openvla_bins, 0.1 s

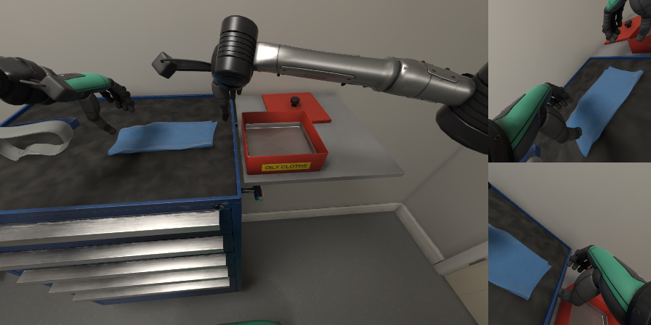R -50 -137 478, -5 50 87, -14 -86 49, 49, tips 15 15 124, 21 79 125, 4 79 125, -12 80 122, -28 82 109. L -289 -105 454, 5 49 87, -29 84 -46, 55, tips 15 -12 125, 21 -81 126, 4 -82 126, -12 -82 122, -28 -82 109. Base. Head -6 39. Camera 1305, 1 -70 -71

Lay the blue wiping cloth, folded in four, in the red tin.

139 118 129 122 131 130 132 128 128 128 128 128 128 128 128 128 128 128 128 128 128 128 130 120 128 123 137 139 148 128 128 128 128 128 128 128 128 128 128 128 128 128 128 128 128 128 128 128 128
